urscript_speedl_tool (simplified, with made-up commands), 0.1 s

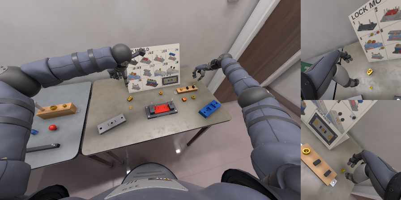R 362 495 628, 0 100 0, -48 0 88, 23, tips 15 28 124, 24 66 125, 6 66 125, -10 40 66, -22 39 59. L -157 371 445, 0 100 0, 63 0 -78, 67, tips 15 -6 124, 24 -87 125, 6 -88 126, -10 -40 66, -21 -40 59. Camera 563, 0 77 63, 100 0 0

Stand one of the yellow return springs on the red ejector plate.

right: speedl(in_tool([0.003, 0.003, 0.090, 0.00, 0.00, 0.00]), a=5)
right: rq_move(191)
right: set_thumb([0.000, 0.000, 0.000])
right: set_index([0.000, 0.000, 0.000])
right: set_middle([0.000, 0.000, 0.000])
right: set_ring([0.000, 0.000, 0.000])
right: set_little([0.000, 0.000, 0.000])
left: speedl(in_tool([0.000, 0.000, 0.000, 0.00, 0.00, 0.00]), a=5)
left: rq_move(77)
left: set_thumb([0.000, 0.000, 0.000])
left: set_index([0.000, 0.000, 0.000])
left: set_middle([0.000, 0.000, 0.000])
left: set_ring([0.000, 0.000, 0.000])
left: set_little([0.000, 0.000, 0.000])
